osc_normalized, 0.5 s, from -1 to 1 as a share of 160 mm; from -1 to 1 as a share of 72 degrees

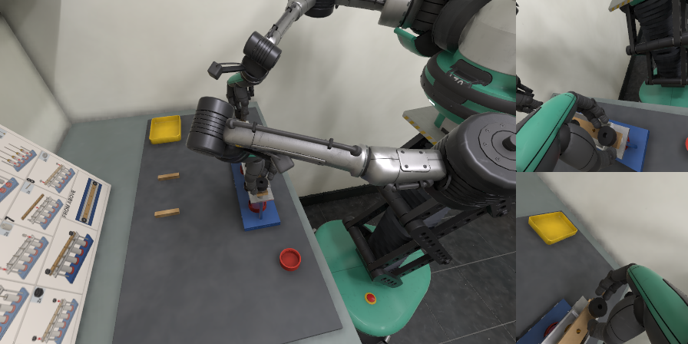R 536 -227 159, 0 0 -100, 27 -96 0, 37, tips 15 21 124, 23 73 125, 6 73 125, -10 40 66, -21 39 59. L 538 50 159, 0 -1 -100, 71 71 -1, 37, tips 15 -21 124, 23 -73 125, 6 -73 125, -10 -40 66, -22 -39 60. Base. Camera 619 401 551, -15 -69 -71, -98 21 0

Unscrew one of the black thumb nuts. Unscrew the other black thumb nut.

[-0.002, -0.005, -0.003, 0.000, 0.000, 0.021, 0.58, 0.000, 0.081, -0.006, 0.002, -0.048, -0.004, 0.001, -0.052, -0.004, 0.000, 0.006, -0.006, -0.002, 0.006, -0.011, -0.001, 0.004, 0.001, 0.000, 0.000, 0.028, 0.56, -0.001, -0.078, -0.012, 0.002, 0.048, -0.004, 0.001, 0.047, -0.004, 0.000, -0.006, -0.005, 0.005, 0.000, -0.013, 0.000, 0.000, 0.000]
